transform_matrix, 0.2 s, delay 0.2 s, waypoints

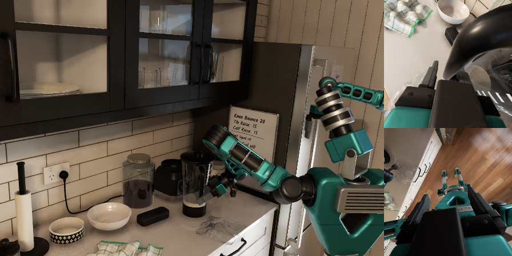R 283 22 439, 0 0 -100, 0 -100 0, 94. L 343 492 124, 1 79 -61, 100 4 6, 47. Camera -1004 685 781, 96 -10 -25, -9 -99 6
right matrix: 1.000 0.000 0.000 0.283 0.000 -1.000 0.002 0.022 0.000 -0.002 -1.000 0.439; gripper: 0.094
left matrix: -0.069 0.998 0.005 0.343 0.610 0.038 0.791 0.492 0.789 0.058 -0.611 0.124; gripper: 0.047

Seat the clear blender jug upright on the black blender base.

right matrix: 1.000 0.000 0.000 0.283 0.000 -1.000 0.001 0.021 0.000 -0.001 -1.000 0.439
left matrix: -0.065 0.998 0.002 0.343 0.615 0.038 0.787 0.498 0.786 0.053 -0.616 0.124
